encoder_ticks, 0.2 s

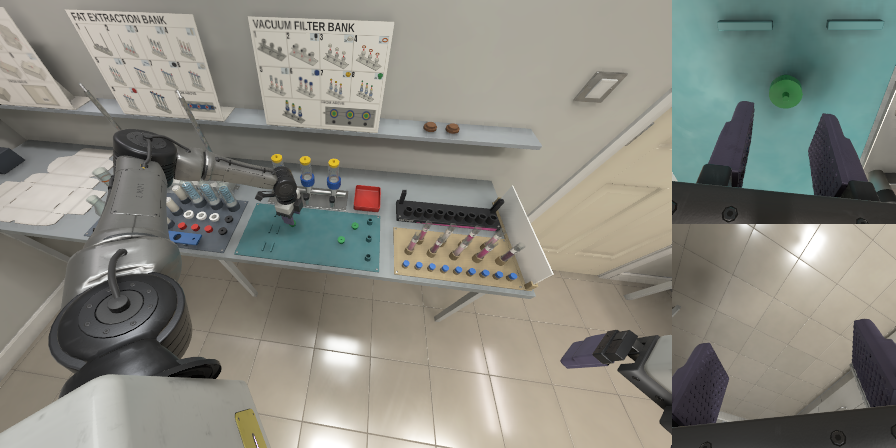R joints 105 37 -86 110 105 -98 74, 464 -138 1199, 0 0 -100, 0 -100 0, 94. L joints 68 86 -103 97 84 -56 -40, 358 577 851, 0 0 -100, 80 60 0, 44. Torso joints 378. Head 55 54. Camera 201 60 1517, 33 48 -81, 82 -57 0
3240,2474,1069,3296,3248,932,2886,94,2827,3028,877,3150,2999,1411,1590,44,378,2678,2667

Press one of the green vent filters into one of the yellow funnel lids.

3240,2474,1069,3296,3248,932,2886,94,2827,3028,877,3150,2999,1410,1590,14,378,2678,2667
